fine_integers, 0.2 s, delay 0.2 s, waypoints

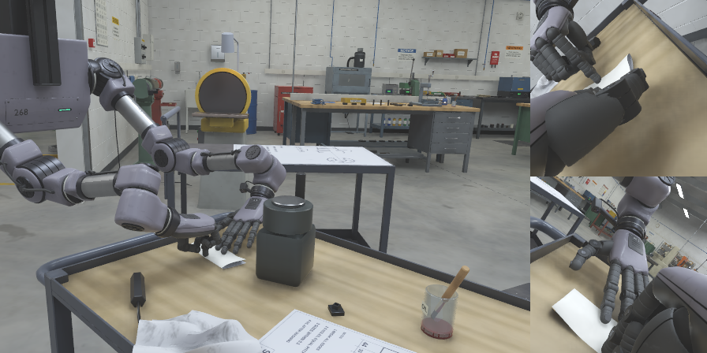R 630 59 853, 9 38 -92, 23 89 39, 0, tips 21 44 80, 20 46 124, 5 43 75, -11 40 66, -27 38 60. L 635 202 816, 11 -9 -99, -8 99 -10, 53, tips 81 -83 68, 31 -145 94, 5 -156 98, -20 -145 97, -44 -122 85. Base. Camera 1282 -643 1267, -56 80 -23, 81 58 3
63042,5890,85285,3733,30161,6181,0,2099,4449,8026,2029,4588,12406,500,4345,7458,-1127,3983,6645,-2703,3753,5952,63517,20170,81577,-1342,30289,-1457,5276,8083,-8316,6770,3058,-14549,9439,500,-15635,9819,-2014,-14491,9694,-4435,-12237,8521,0,0,0

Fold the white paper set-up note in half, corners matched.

62682,5926,85777,3764,30182,6138,0,2096,4460,8032,2034,4538,12397,500,4346,7455,-1119,3985,6640,-2697,3755,5947,63373,20227,81218,-1329,30239,-1397,5126,8021,-8284,6757,3058,-14551,9349,500,-15317,10213,-1987,-14573,9635,-4475,-12239,8510,2,8,-1
